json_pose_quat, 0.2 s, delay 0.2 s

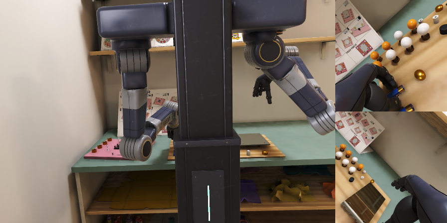R 418 -310 255, 14 3 -99, 96 26 14, 96, tips 15 -12 123, 21 106 124, 4 106 125, -13 107 122, -28 104 102. L 460 82 30, 0 0 -100, -100 3 0, 23, tips 15 -28 125, 24 -66 125, 6 -66 126, -10 -40 66, -22 -39 59. Base. Camera -778 53 460, 98 6 -20, 5 -100 -6
{"right": {"position": [0.418, -0.310, 0.255], "rotation": [0.044, 0.606, 0.792, 0.056], "gripper": 0.096, "thumb": [0.015, -0.012, 0.123], "index": [0.021, 0.106, 0.124], "middle": [0.004, 0.106, 0.125], "ring": [-0.013, 0.107, 0.122], "little": [-0.028, 0.104, 0.102]}, "left": {"position": [0.460, 0.082, 0.030], "rotation": [0.002, 0.695, -0.719, 0.000], "gripper": 0.023, "thumb": [0.015, -0.028, 0.125], "index": [0.024, -0.066, 0.125], "middle": [0.006, -0.066, 0.126], "ring": [-0.010, -0.040, 0.066], "little": [-0.022, -0.039, 0.059]}, "base": [0.000, 0.000, 0.000]}

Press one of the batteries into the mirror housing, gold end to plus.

{"right": {"rotation": [0.044, 0.606, 0.792, 0.055]}, "left": {"position": [0.459, 0.082, 0.021], "rotation": [0.001, 0.695, -0.719, 0.001], "gripper": 0.022, "thumb": [0.015, -0.031, 0.125], "index": [0.024, -0.064, 0.125], "middle": [0.006, -0.064, 0.126], "little": [-0.021, -0.039, 0.060]}}
